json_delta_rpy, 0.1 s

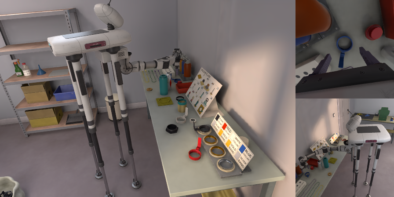R 894 174 909, 0 1 -100, -60 -80 0, 89. Base. Camera -331 -1462 1669, 41 79 -46, 87 -49 -8

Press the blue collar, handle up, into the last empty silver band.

{}
